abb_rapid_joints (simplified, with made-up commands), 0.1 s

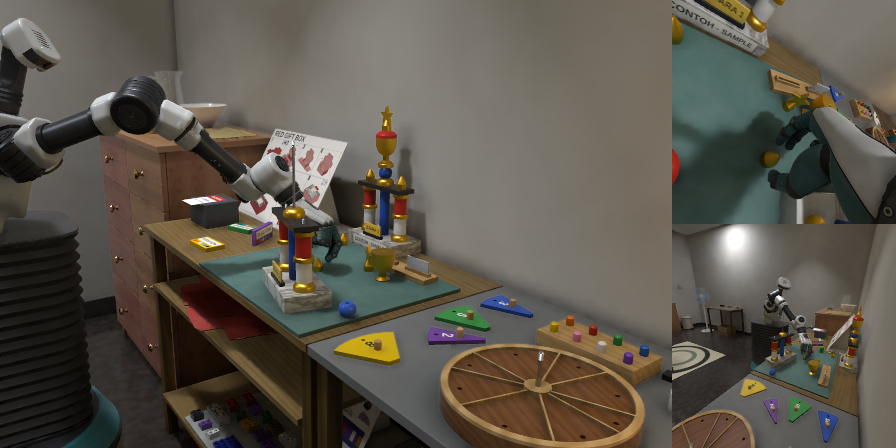R joints -35 134 79 84 -26 72, 621 -596 766, -9 -13 -99, 81 -59 0, 35, tips 15 22 124, 24 71 126, 6 73 125, -10 40 66, -22 39 59. Torso joints 128. Base. Camera -128 -1699 1210, 57 78 -27, 81 -59 0
MoveAbsJ [-35.0,134.5,79.2,83.8,-26.4,71.8], v10, fine, tool0;
g_MoveTo 34.7;
Set_thumb [14.9,22.2,124.3];
Set_index [24.0,70.9,125.7];
Set_middle [6.0,72.9,125.0];
Set_ring [-9.8,40.5,65.9];
Set_little [-21.6,39.1,59.5];
Set_torso [127.8];
Set_base [0.0,0.0,0.0];

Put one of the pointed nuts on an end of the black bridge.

MoveAbsJ [-37.4,134.2,78.7,81.7,-24.5,74.6], v150, fine, tool0;
g_MoveTo 27.6;
Set_thumb [14.9,26.2,124.3];
Set_index [24.0,64.9,125.7];
Set_middle [6.0,68.9,125.0];
Set_ring [-10.6,40.6,66.0];
Set_little [-21.5,39.2,59.5];
Set_base [0.1,-0.2,0.0];
